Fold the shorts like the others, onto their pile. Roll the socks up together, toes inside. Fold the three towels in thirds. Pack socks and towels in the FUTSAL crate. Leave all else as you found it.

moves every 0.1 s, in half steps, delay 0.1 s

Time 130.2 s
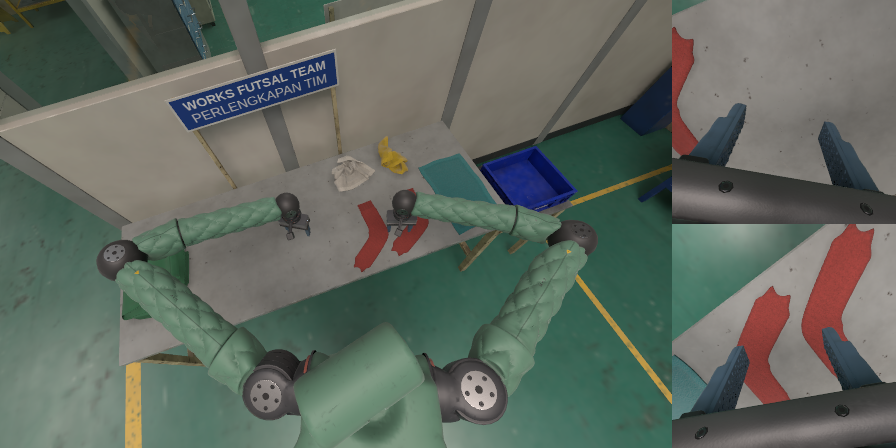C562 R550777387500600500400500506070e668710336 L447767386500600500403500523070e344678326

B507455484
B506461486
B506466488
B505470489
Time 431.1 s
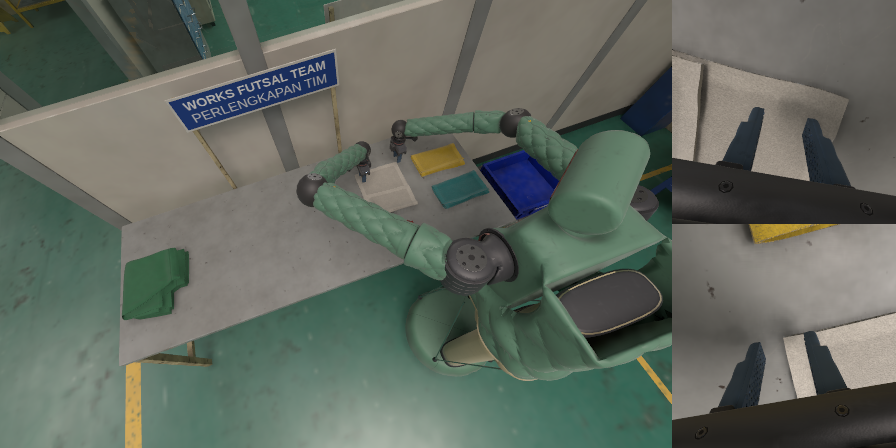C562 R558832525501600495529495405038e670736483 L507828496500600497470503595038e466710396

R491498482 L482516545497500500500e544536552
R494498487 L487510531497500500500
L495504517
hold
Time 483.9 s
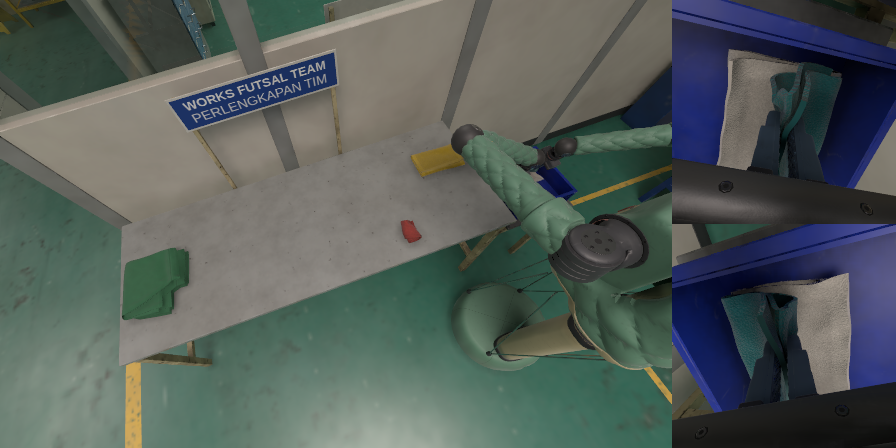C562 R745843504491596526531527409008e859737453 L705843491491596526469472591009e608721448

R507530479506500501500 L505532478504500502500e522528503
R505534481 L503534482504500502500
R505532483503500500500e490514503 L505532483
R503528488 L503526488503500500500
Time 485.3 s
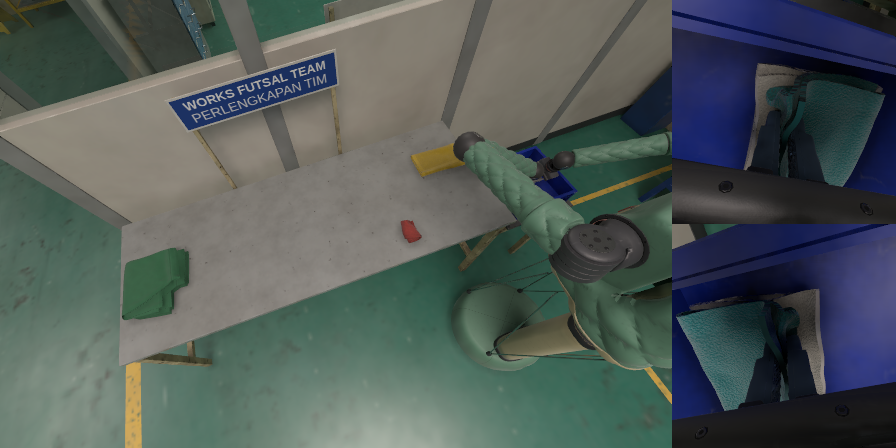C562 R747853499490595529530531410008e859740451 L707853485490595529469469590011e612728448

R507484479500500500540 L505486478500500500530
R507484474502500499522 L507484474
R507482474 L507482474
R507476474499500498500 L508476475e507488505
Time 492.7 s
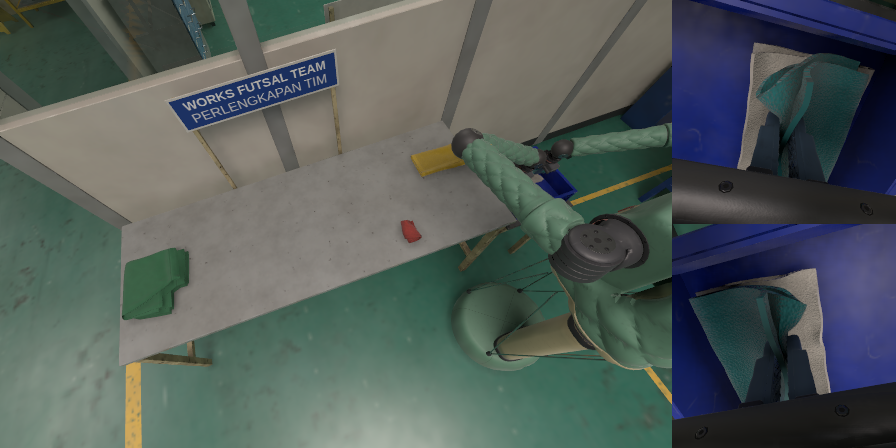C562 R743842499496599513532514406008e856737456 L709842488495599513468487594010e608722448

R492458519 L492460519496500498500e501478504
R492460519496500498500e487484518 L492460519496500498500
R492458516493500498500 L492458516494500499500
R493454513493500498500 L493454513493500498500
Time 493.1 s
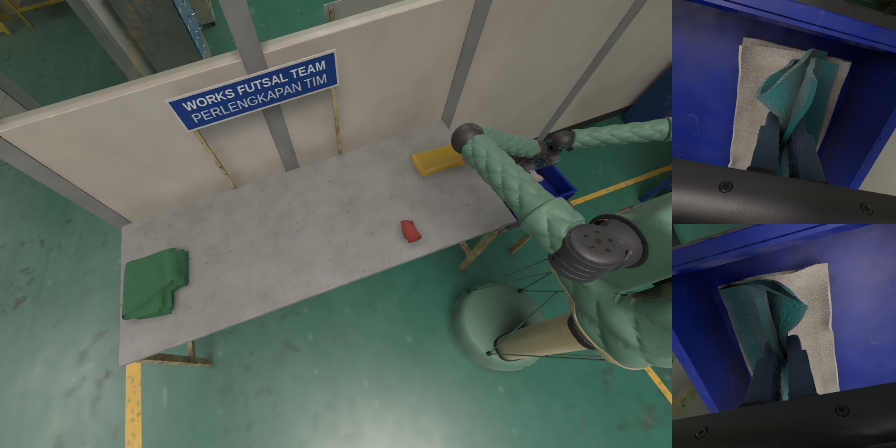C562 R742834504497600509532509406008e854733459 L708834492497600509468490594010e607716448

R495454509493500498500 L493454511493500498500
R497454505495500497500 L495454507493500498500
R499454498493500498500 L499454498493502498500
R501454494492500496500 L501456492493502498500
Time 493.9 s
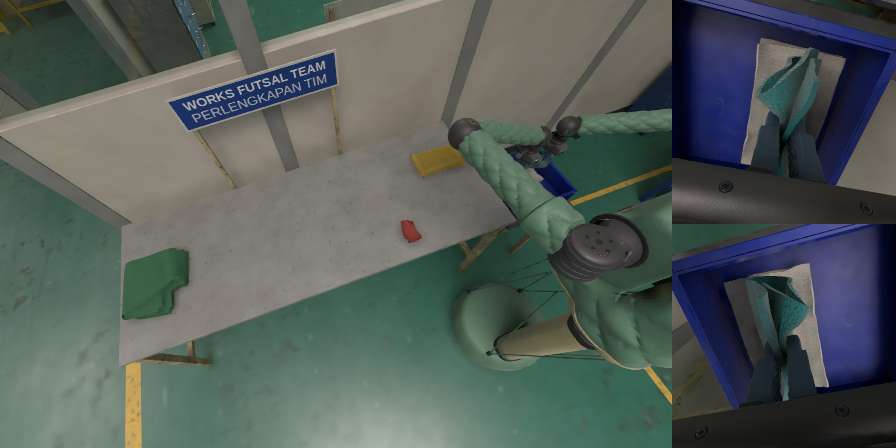C562 R743819500501600499532498405008e856727459 L709819488501600499468501595010e602709447

R510506464493500498500 L511506463493500498500
R506506475 L507508477
R504504486497500500500 L502504486497500500500
L499500493
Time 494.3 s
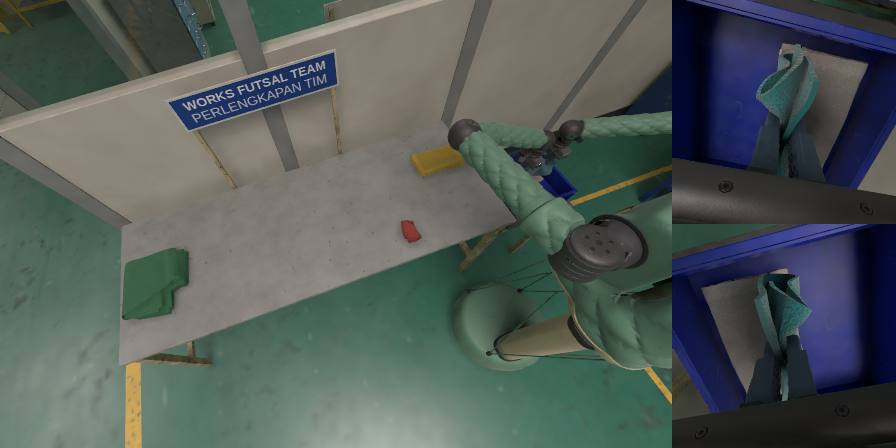C562 R745821495502600496532495405008e858728457 L711821483501600496468505595010e602711447

hold
hold
hold
hold
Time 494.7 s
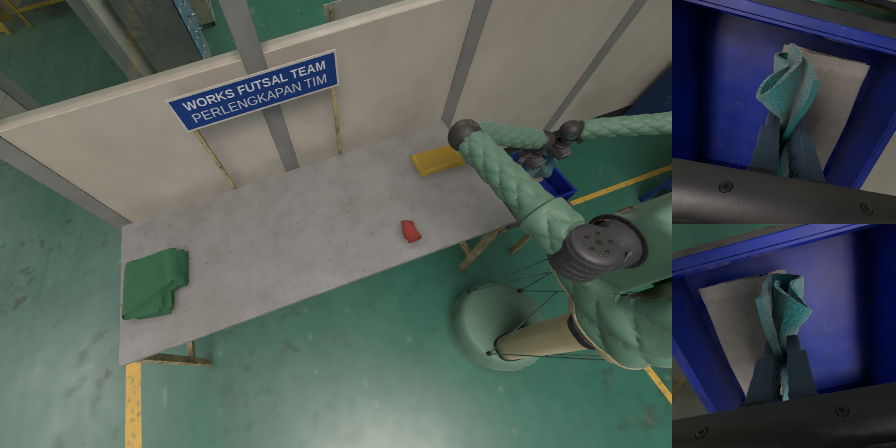C562 R745821495502600495532495405008e858728457 L711821483501600495468505595010e602711447

hold
hold
hold
R498496497
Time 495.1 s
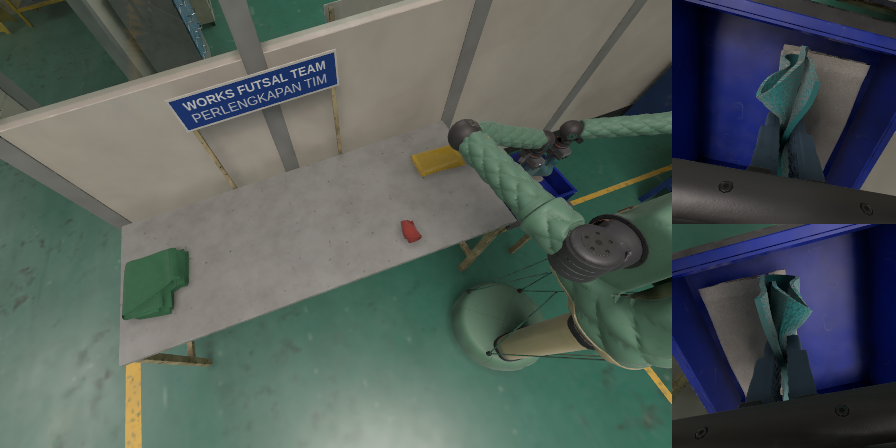C562 R745821495502600495532495405008e858728457 L711821483501600495468505595010e602711447

hold
hold
hold
hold
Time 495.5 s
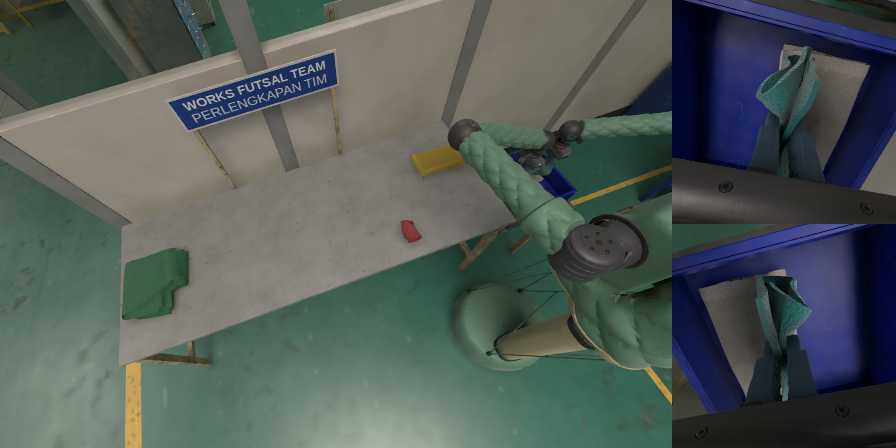C562 R745821495502600495532495405008e858728457 L711821483501600495468505595010e602711447

hold
hold
hold
hold
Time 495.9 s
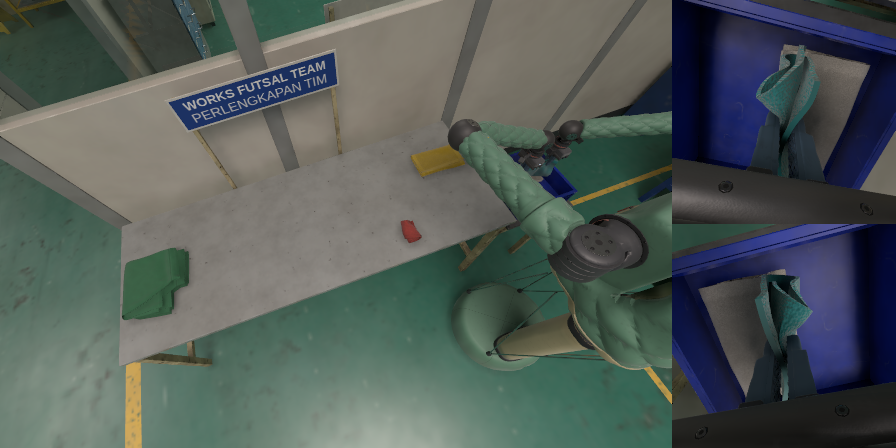C562 R745821495502600495532495405008e858728457 L711821483501600495468505595010e602711447

hold
hold
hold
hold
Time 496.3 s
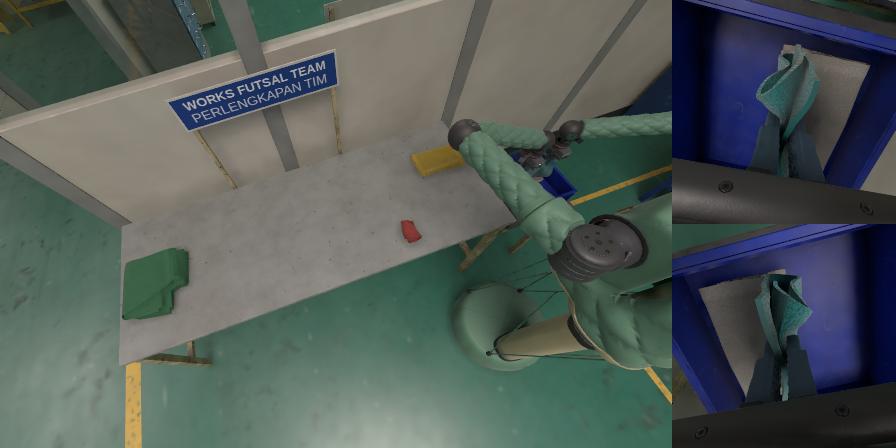C562 R745821495502600495532495405008e858728457 L711821483501600495468505595010e602711447

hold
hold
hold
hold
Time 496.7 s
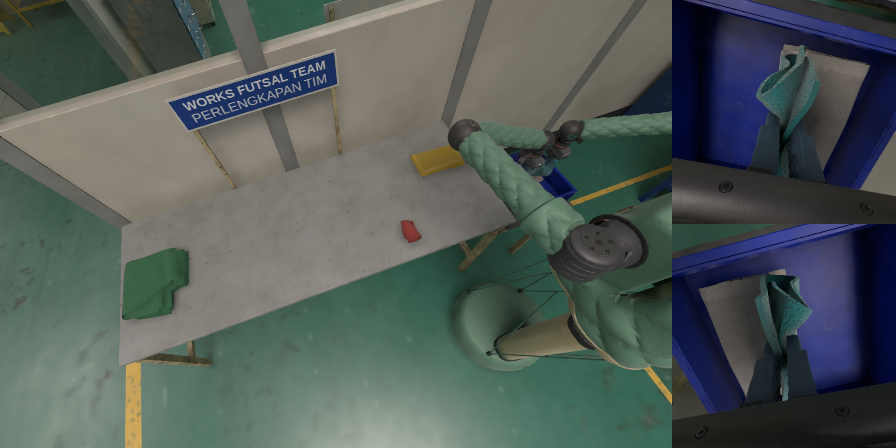C562 R745821495502600495532495405008e858728457 L711821483501600495468505595010e602711447

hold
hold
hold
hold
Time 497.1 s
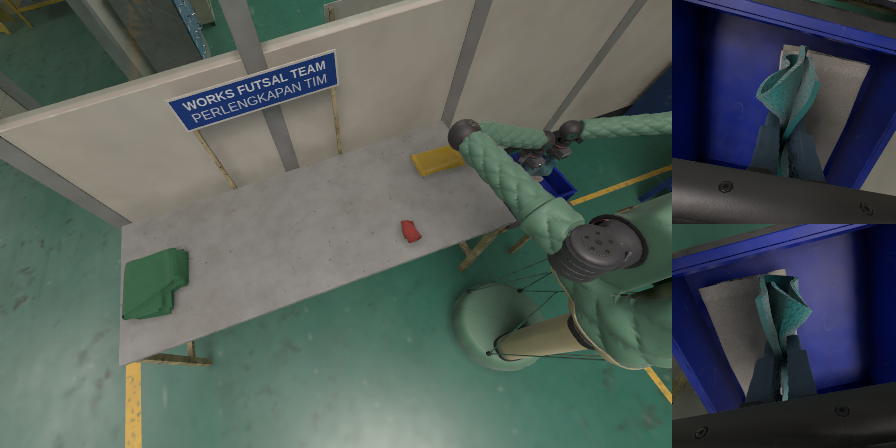C562 R745821495502600495532495405008e858728457 L711821483501600495468505595010e602711447

R500504497 L499506496499500498500
R499514498 L499514498
R497526500497500500500e482510512 L497526500496500498500
R496530501496500498500 L498530504496500498500
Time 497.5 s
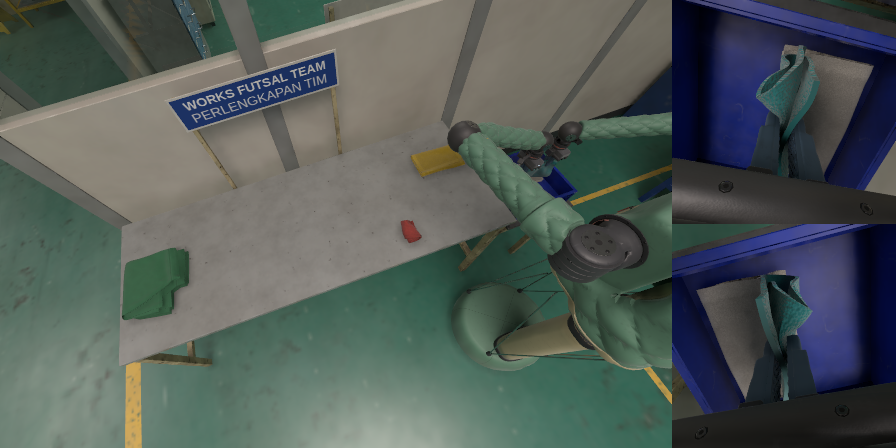C562 R745824495502600495532494405008e857729458 L711824483502600494468506595010e603714447

R493528511496500498500 L494530512496500498500
R491524520495500497500 L491524520496500498500
R488516527494500499500 L488516527495500497500
R487516528494500499500 L487516528495500497500
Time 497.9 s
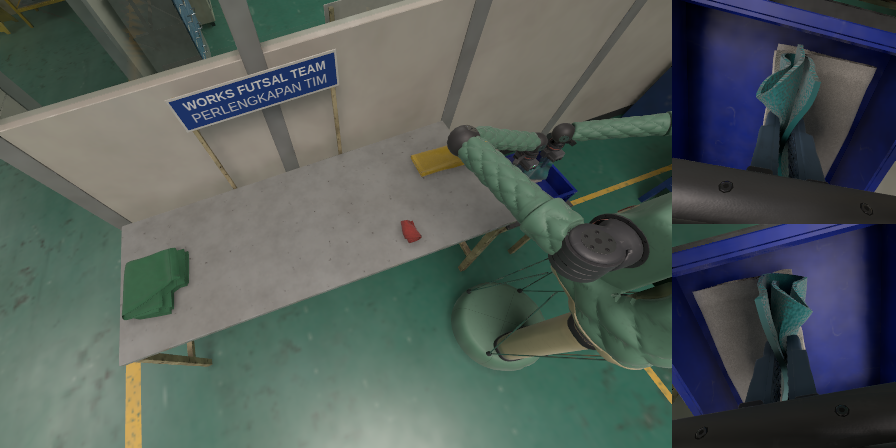C562 R743830499503600491532490406008e852732461 L710830488503600491468510594010e603719447

R488516527496500498500 L488518527496500498500
R490518529498500497500 L490518526497500500500
R490520526496500498500 L490520526497500500500e521524504
R490520526 L490520526496500498500
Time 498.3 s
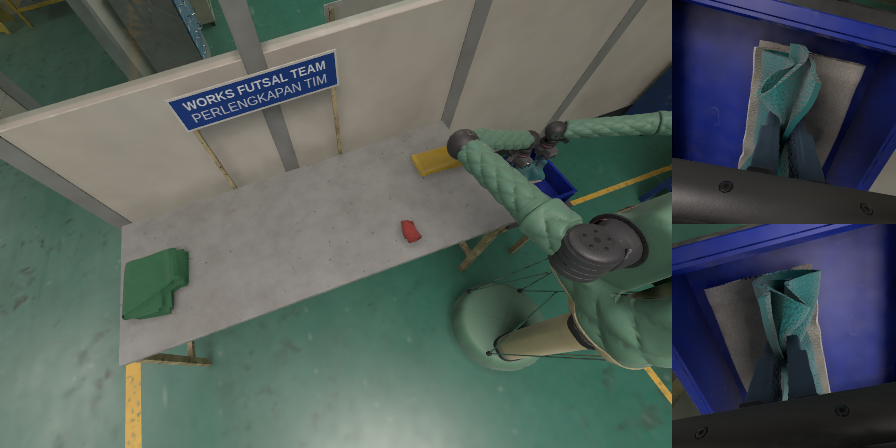C562 R741834506504599488532487406008e847735464 L707835494504599488468513594010e605723447

R489522524497500500500 L492522525
R490524523 L490524523
R491526520499500498500e462516520 L489526522499500498500
R491526520499500498500 L491526520
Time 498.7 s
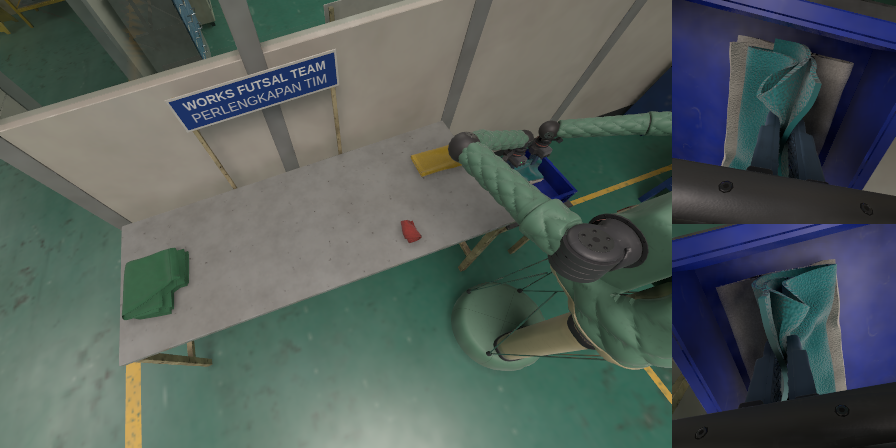C562 R739840511504599486532485406008e842738467 L706840500505599486468515594010e607728446

R492528519499500498500 L491530517497500500500
R494530515 L492530516
R493530513 L496530514
R494530512 L496532511e528530500
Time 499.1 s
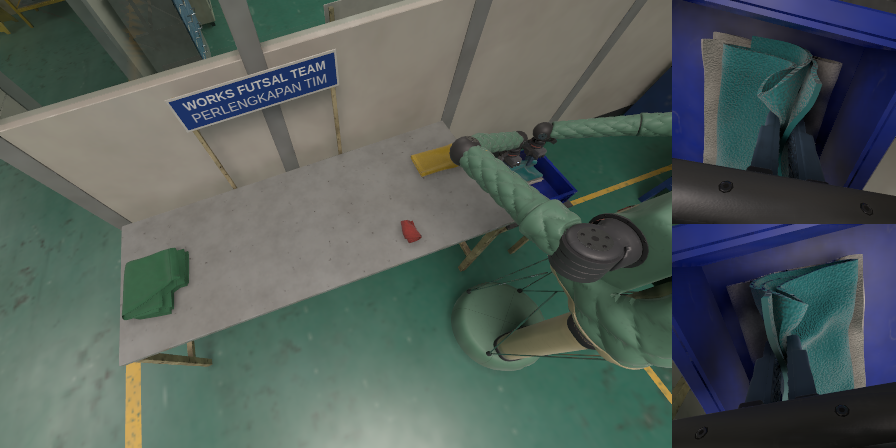C562 R738847515505599485532485406008e838741469 L704847504505599485468516593010e610733446

R496526508 L495526507
R498518504 L495518504
R498508501 L497508500
R499500498
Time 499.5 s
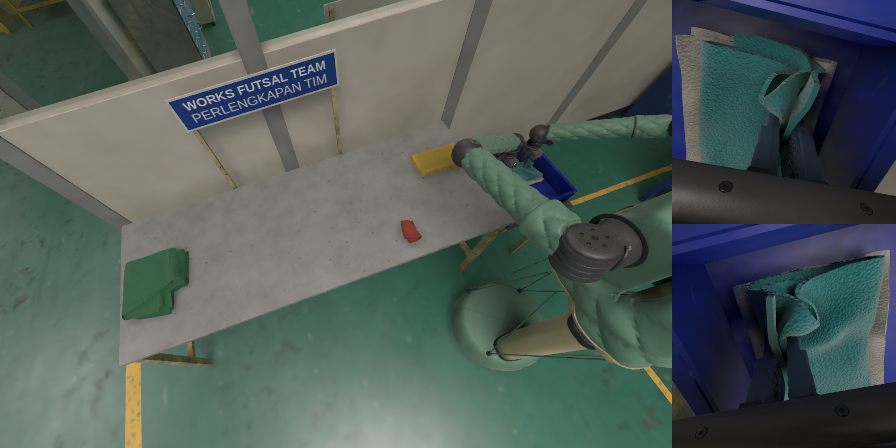C562 R737852517505599486532485406008e835743469 L704852505505599485468516593010e612736446

hold
hold
R500490497 L498494497
R501482494 L498486494
R503474490 L500476490
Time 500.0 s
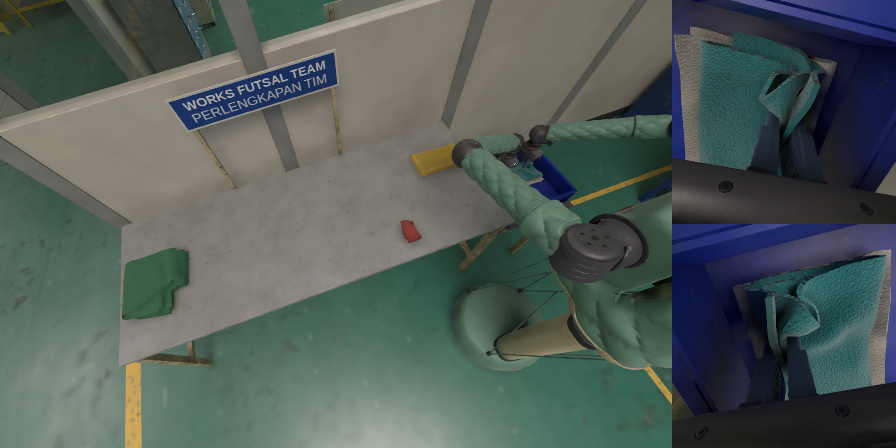C562 R737851517505599486532485406008e836743469 L704851505505599485468516593010e611735446

R504468486 L503468488
R503466485497500500500 L503466485
R503466485 L503466485500500500500
R505466483 L505466483e500484503
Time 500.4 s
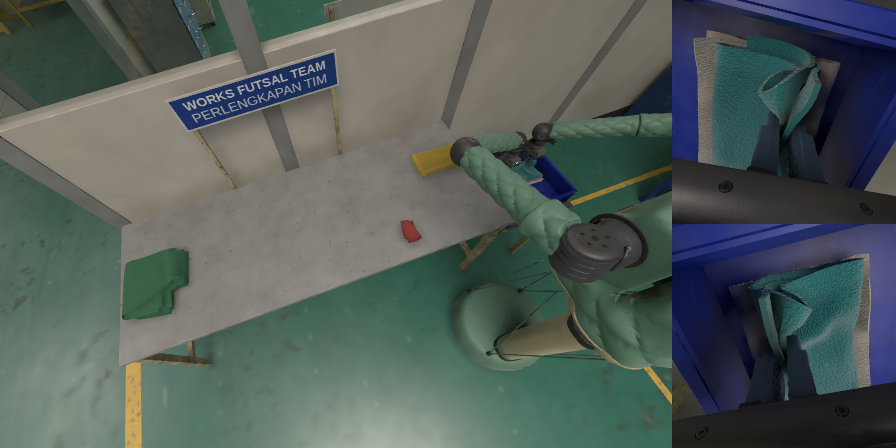C562 R738845514505599485532484406008e839740468 L704846503505599485468516594010e609731446

R506468482502500499500e504488502 L506468482503500500500
R505470481e506488501 L507470479
R505470478501500502500e509490498 L505470478
R507472477 L504472476
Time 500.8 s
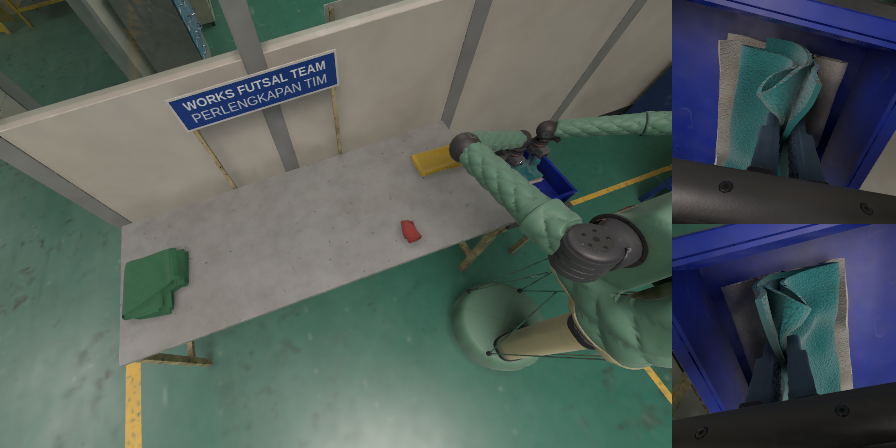C562 R740839511505599486532485406008e843736467 L706840499505599487468514594010e607726447

R507472477 L504472476500500500500
R505472478502500499500 L505472478501500502500
R507472477503500500500 L507474477
R506474475 L508474475503500500500
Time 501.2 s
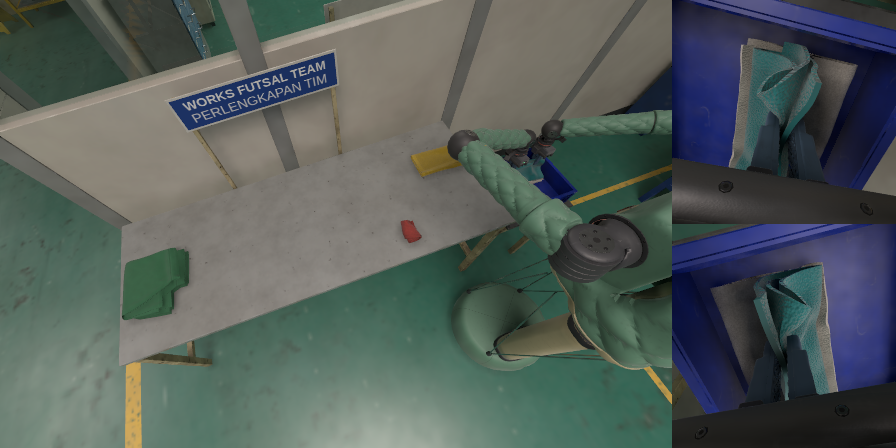C562 R741834507504599487532486406008e847734465 L707834495504599487468513594010e605722447

R507476474503500500500 L507474474503500500500
R508476475503500500500 L507474474503500500500
R507476474503500500500 L507476474503500500500
R506476472503500500500 L507476474504500502500e505490503
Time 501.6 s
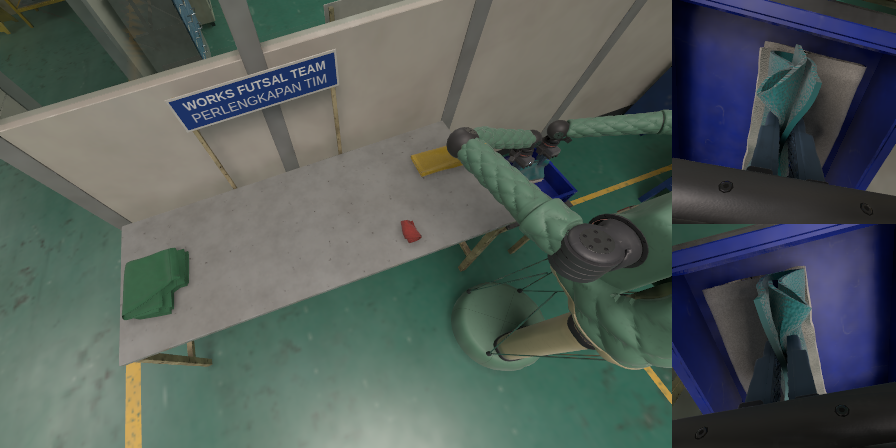C562 R743829502504599489532488406008e851732462 L709830490504599489468511594010e603719447

R509476473503500500500 L507478474e505488503
R509476473504500502500 L507478474504500502500e509488505
R507478474504500502500 L508478471
R508482471504500502500 L508480471504500502500
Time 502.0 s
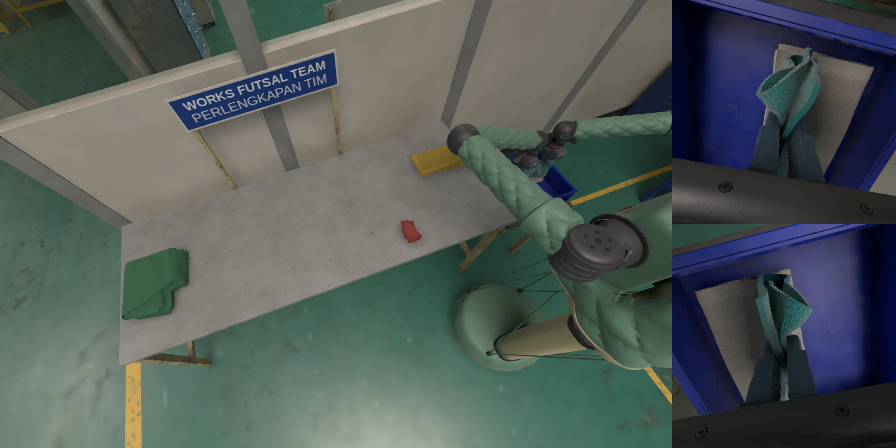C562 R745825496503600492532491406008e856729459 L711825485503600492468508594010e603715447

R508486471504500502500 L508486471504500502500
R506490475 L506492475504500502500
R505494481503500500500 L505494481
L501496489
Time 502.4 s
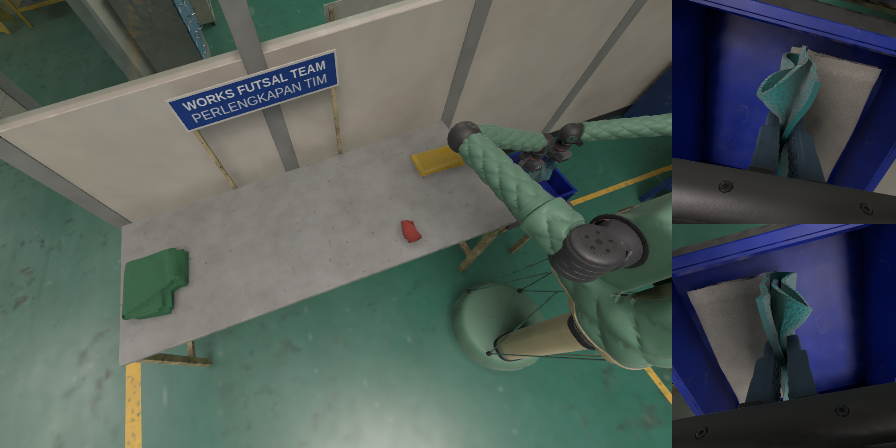C562 R746823491502600494532494406008e859728456 L712823480502600495467506594010e603713447

R501496494
L498498497
L499498496503500500500
hold
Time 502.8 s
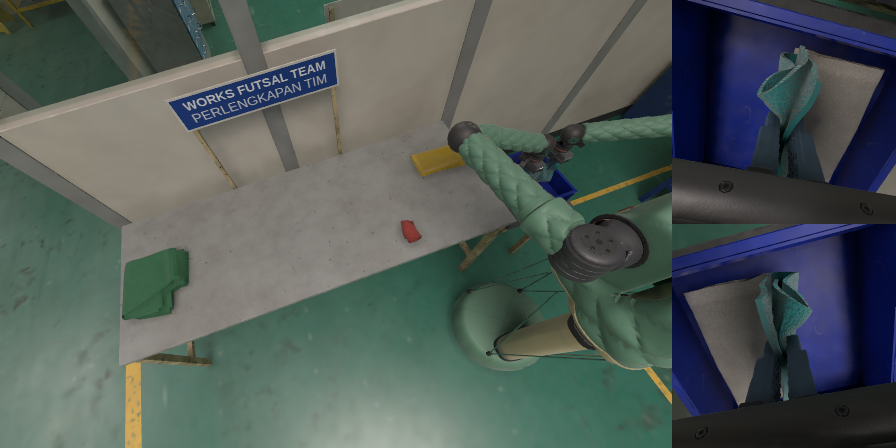C562 R747823490502600494532494405008e859728456 L712823479502600495467506594010e603713447

L499496498
hold
hold
hold
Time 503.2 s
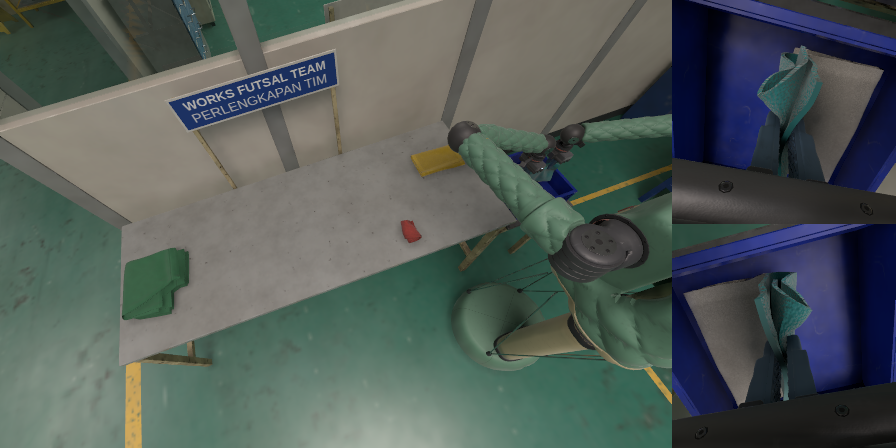C562 R747823490502600494532494405008e859728456 L713823479502600495467505594010e603713447

hold
hold
hold
hold
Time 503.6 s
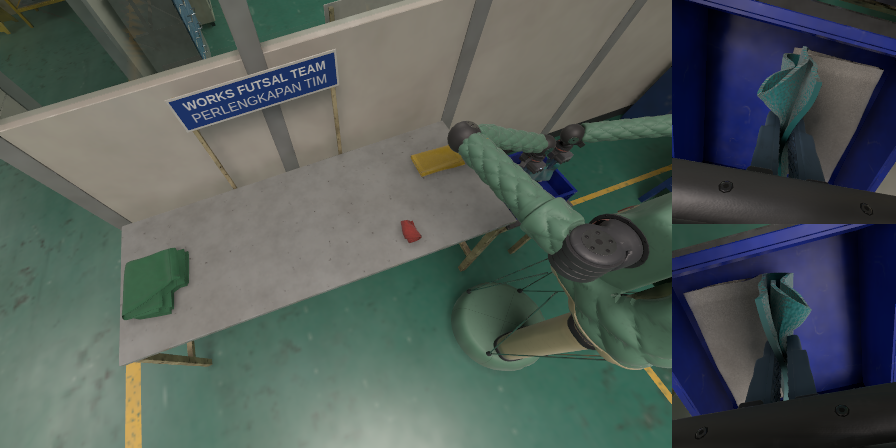C562 R747823490502600494532494405008e859728456 L712823479502600495467505594010e603713447

hold
hold
hold
R499498498503500500500
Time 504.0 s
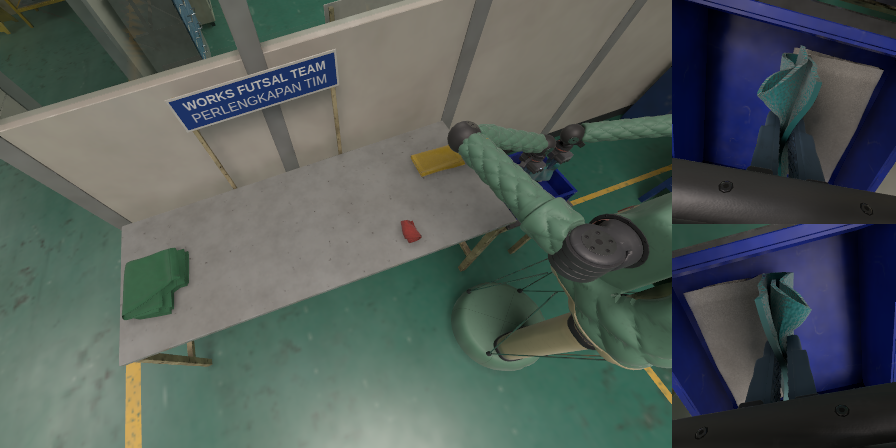C562 R747823490502600494532494405008e859728456 L712823479502600495467505594010e603713447

hold
hold
hold
hold
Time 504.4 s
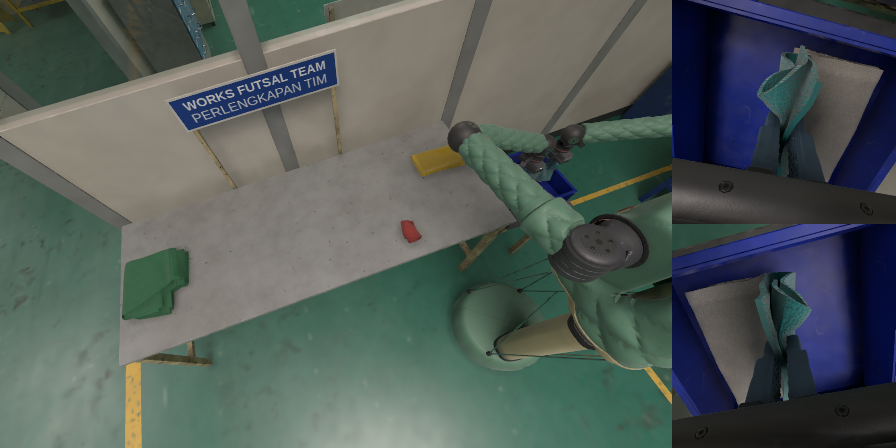C562 R747823490501600495532495405008e860728456 L712823479502600495467505594010e603713447

hold
hold
hold
hold
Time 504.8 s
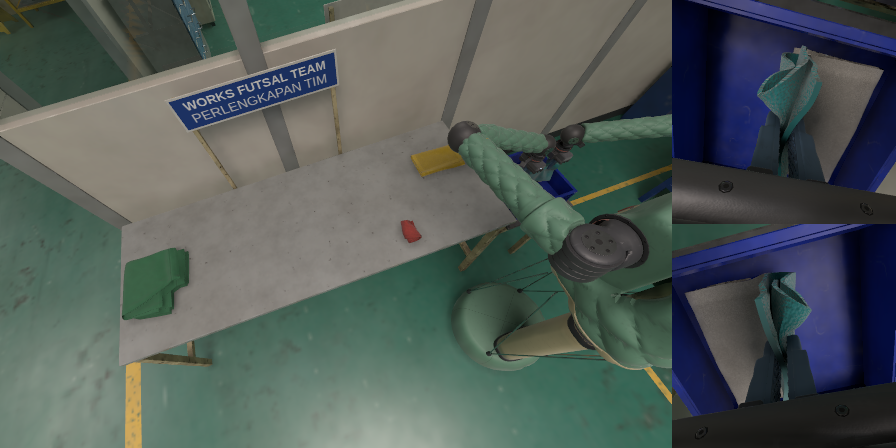C562 R747823490501600495532495405008e860728456 L712823479502600495467505594010e603713447

R499504498 L499504498500502500500
R497512500499500498500 L499512498499502498500
R495522504 L498520504496500498500
R493526511498500497500 L494524512496500498500e511524501
R492524519496500498500 L492522519496500498500
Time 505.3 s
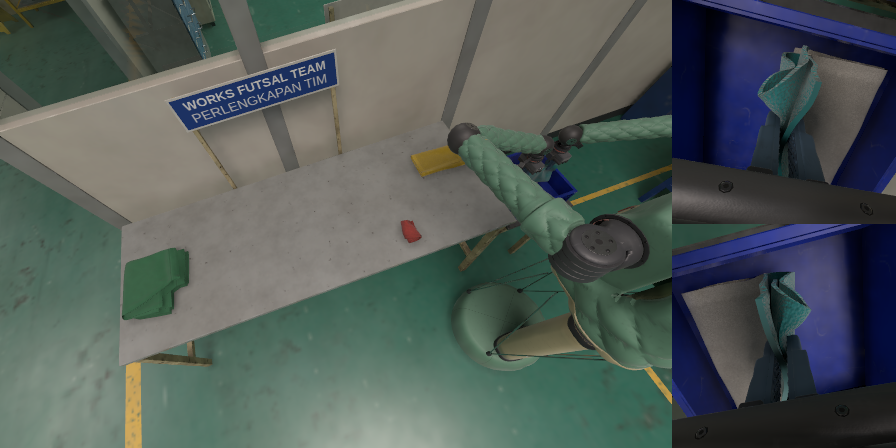C562 R746827491502600494532493406008e857731457 L712827480502600493468508594010e603717447

R489516524 L489516524496500498500
R488516527497500500500e472508522 L488516527
R490516526496500498500 L490516526497500500500
R490518526496500498500 L490518526496500498500
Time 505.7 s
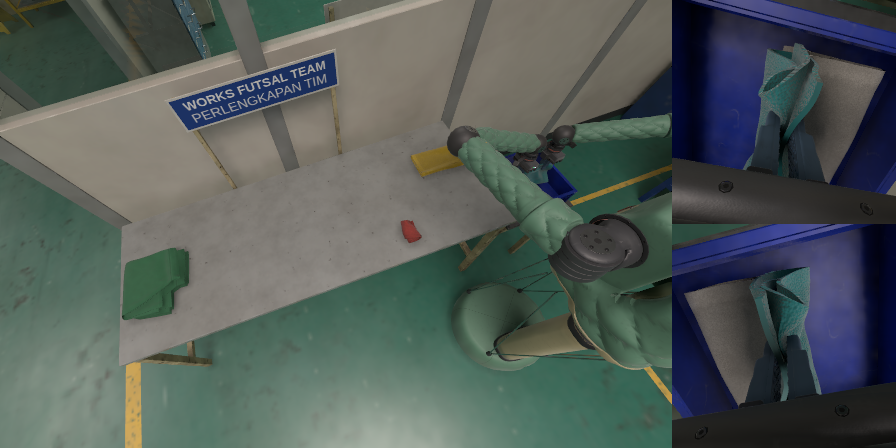C562 R744832497503599490532490406008e852732461 L710831486503599490468510594010e604720447

R490518526 L489520524
R490518526497500500500 L489520524497500500500
R489520524496500498500 L490520523496500498500
R490522523496500498500 L490522523496500498500
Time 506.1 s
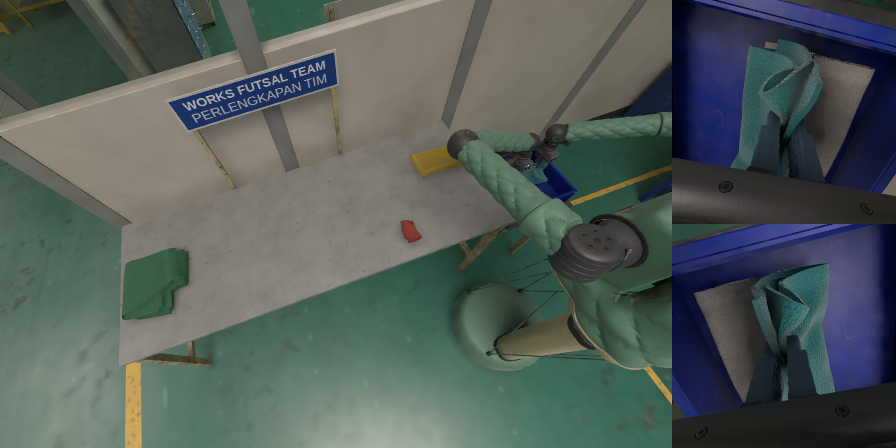C562 R742836503504599487532487406008e847735464 L708836492504599487468514594010e605725446

R490522523496500498500 L489522524496500498500e521530501
R490522523496500498500 L490522523496500498500e525530503
R492524522495500497500 L492524522495500497500e523534500
R491524520495500497500 L491526520495500497500
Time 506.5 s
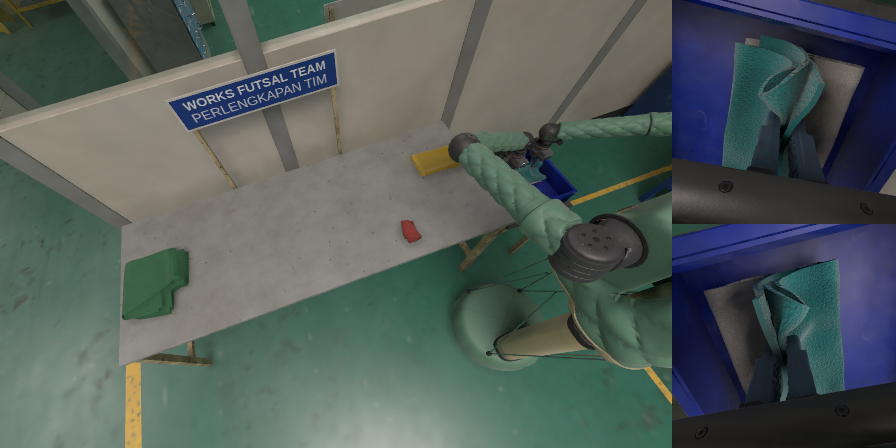C562 R740842509505599484532483407008e842738467 L706842497506598484468517593010e608730446

R491522520496500498500 L489524522496500498500
R491524520497500500500 L491524520497500500500
R491524520496500498500 L492524519497500500500
R494518515 L494518515497500500500
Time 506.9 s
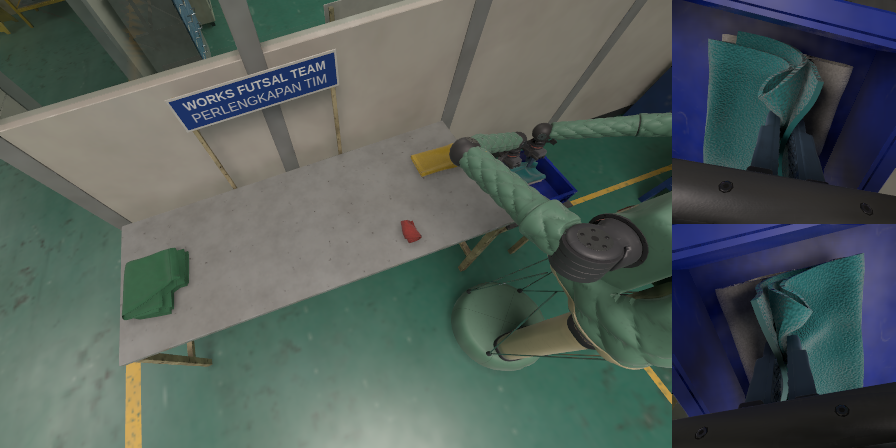C562 R739848513506598481532480407008e836742470 L705848502507598481469521593010e611735446

R495514509 L495514509497500500500
R498506504 L497506502
hold
hold
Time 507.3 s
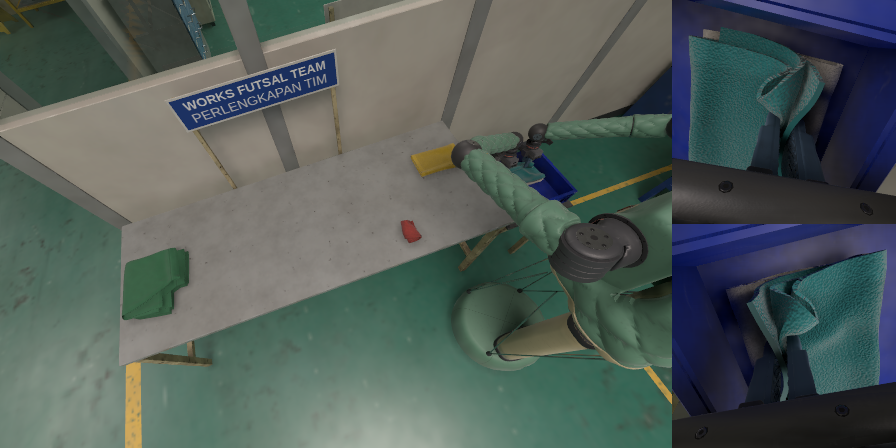C562 R738851516507598480531479408008e834743470 L704851504507598479468522592010e612737446

L499496498499500498500
hold
R500496500497500500519 L497496500500500500517
R500492503 L497492500500500500500
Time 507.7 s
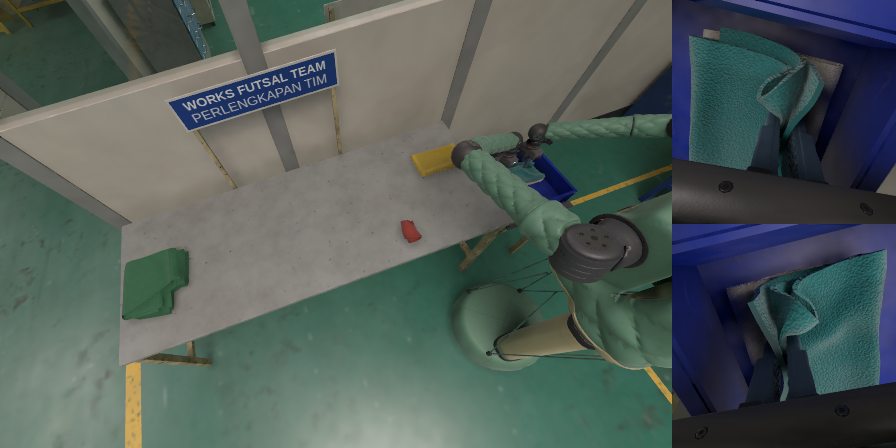C562 R738851516507598480531478408008e834743470 L704851504508597479469523592010e612737446

R498488504 L497490502
R497488505504500502500 L497488505504502502500
R495486507508500504500 L496486508510502503500
R496484508512500503500 L496482508512500503500e508486507
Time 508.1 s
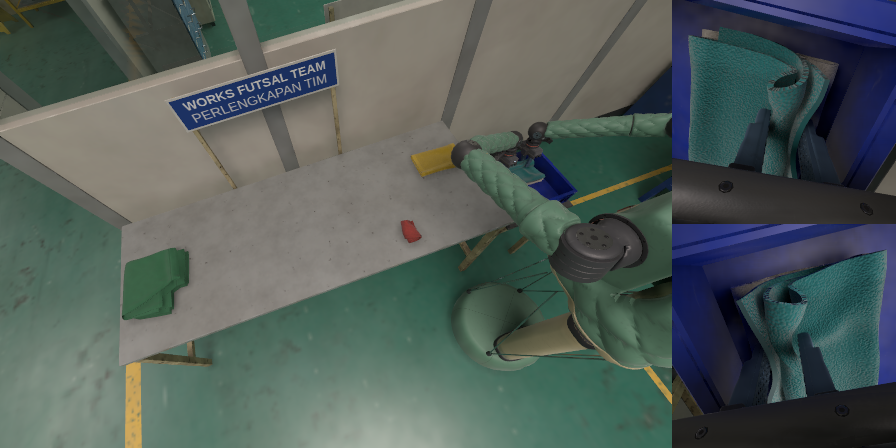C562 R737850517506598480532479407027e835742470 L704849506506598481469520593027e611735446

R495478509512500503500 L495480509512500503500
R495474509511500504500 L496476511511500504500
R494464512511500504500e501486504 L495466509509500505500
R496452508510500503500 L495452507508500504500
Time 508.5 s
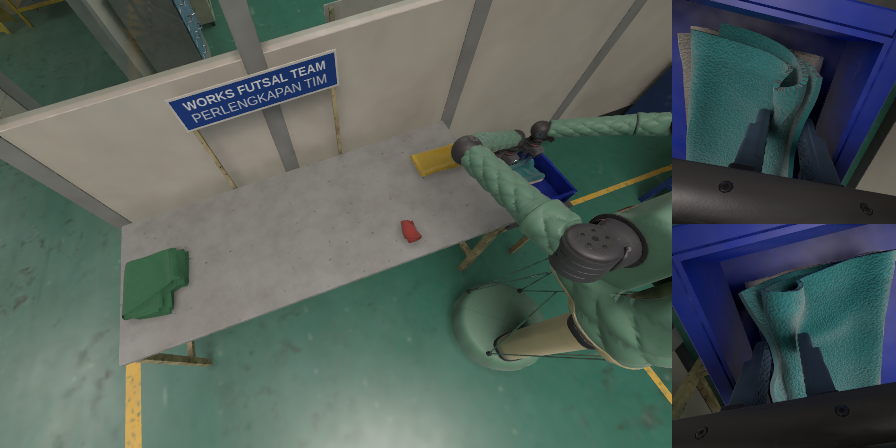C562 R737845520504599489532488406027e837740470 L703845508504599489469512594027e610729447

R497436502511500504500 L495436504511500504500
R499422496514500504500 L498422497515500503500e492446509
R497414490517500505500 L498412488517500505500
R490408485515500506500 L490406485515500506500
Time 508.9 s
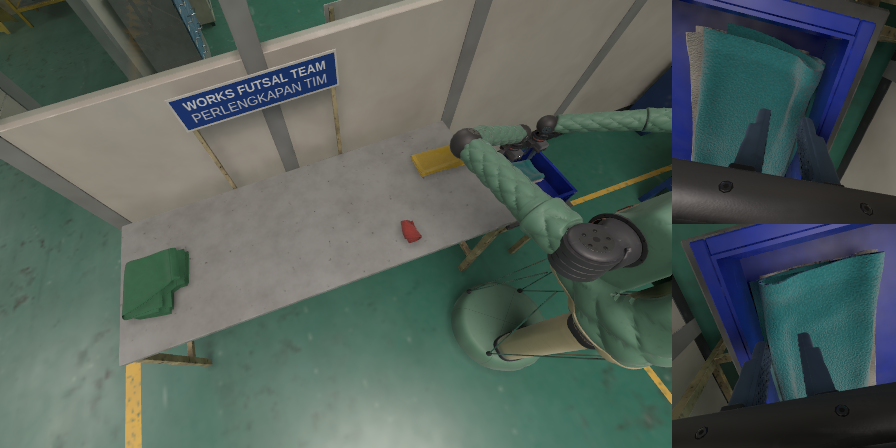C562 R736832520501600498532498405027e844733467 L702832509501600498468502595027e606716448

R488430484511500504500 L489430483511500504500
R491464492 L493466491
R496492498 L498492497
hold
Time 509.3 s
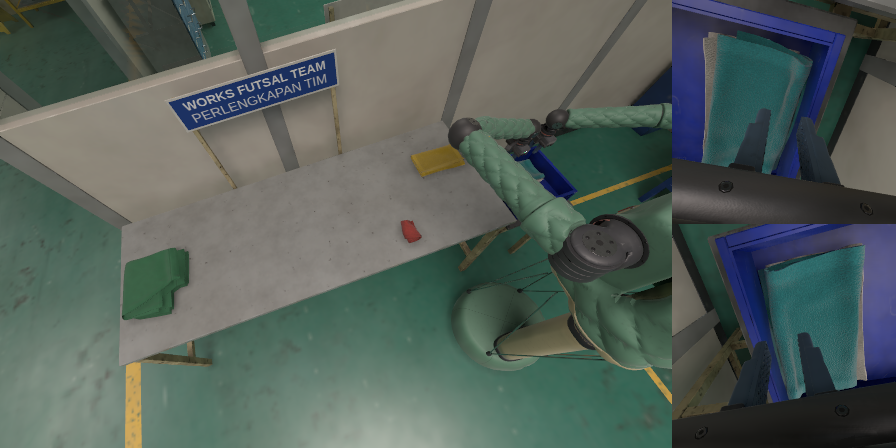C562 R735820518498600504532505405027e846730466 L701820507499600505468495595027e602710448

hold
R482494497501500502527 L479494496500500500527
R458490495503500500500e462506526 L456490497503500500500e478498492
R428488496503500500500 L428488499e462494484
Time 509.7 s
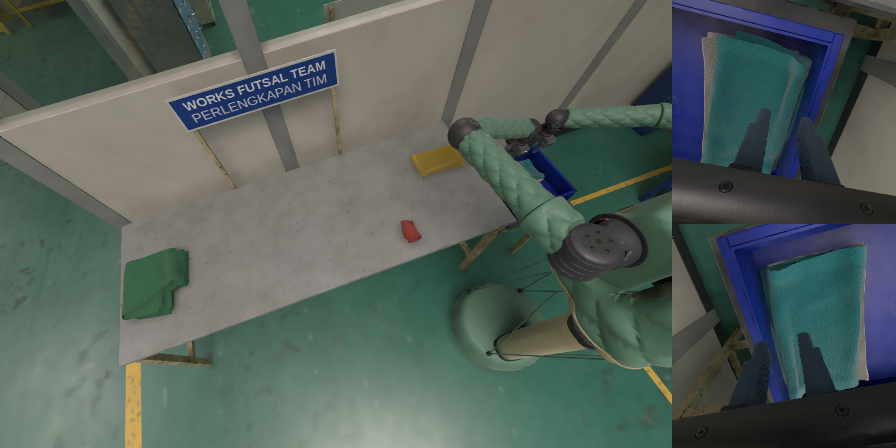C562 R732821519498600505532505405028e844730468 L698820507498600504468495595027e599708446

R413486500503500500500 L413488500503500500500e453492479
R408490500503500500500 L404490502504500502500
R408492500504500502500 L405492499504500502500
R409494498504500502500 L406494498e444498468
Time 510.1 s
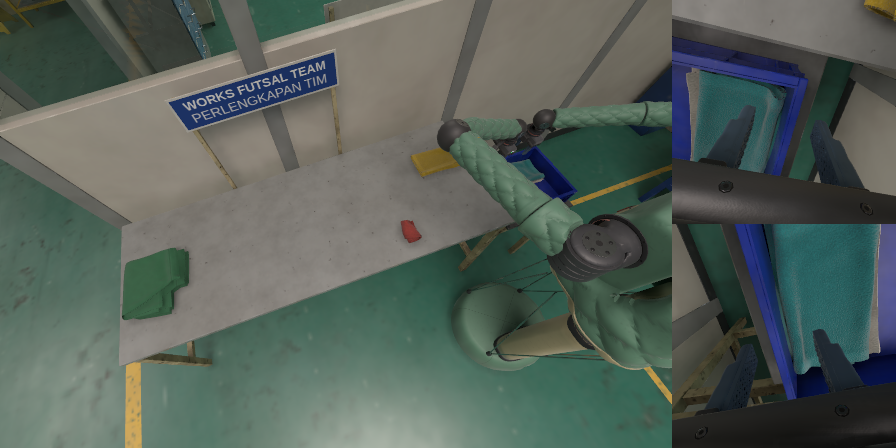C562 R714819519498600507532507406054e830734476 L680819508498600507468493595054e586705440

R408496497504502502500e413518536 L403496498503500500500e447498468
R408496497 L405496499503502500500
R406496498503502500500 L403498498
R408502497503502500500 L402502496501502502500e451508465
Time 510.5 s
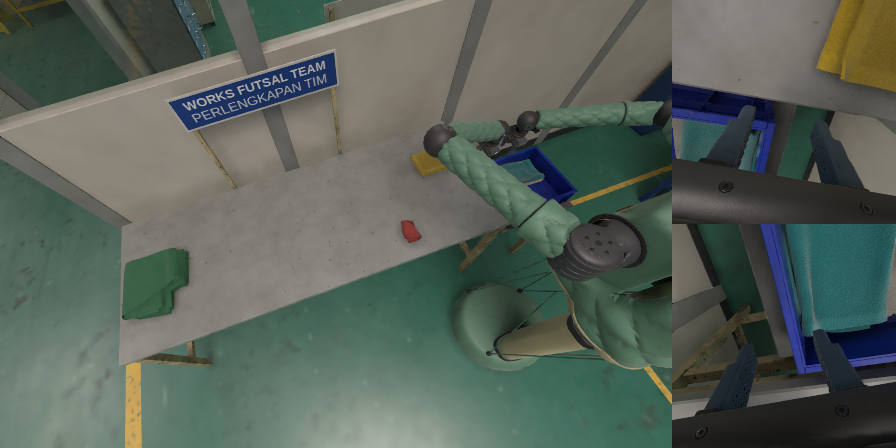C562 R695818519497600509531509405054e814737483 L660818508498600509469491595054e572703431

R408500497e409520524 L403500498e458502467
R411500497e407514521 L406500498501502502500e461504467
R409498498504502502500e404512518 L406500498504502502500e460506466
R413508493e406522514 L407508492e461514464
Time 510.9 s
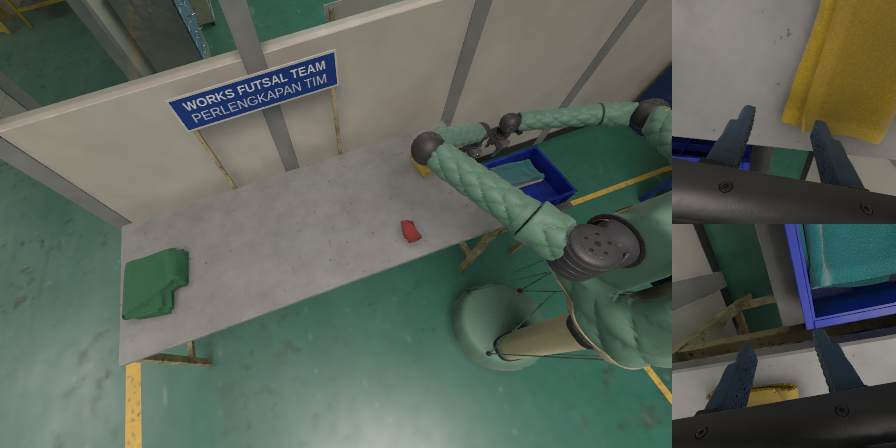C562 R676819519497599510530510405054e797740487 L639819508497599510470490595054e562701423

R410504493 L407506495e465512466
R410510493503502500500 L407510495503502500500e467516468
R411518492 L407518495e471522467
R416532491 L410530493e476532473
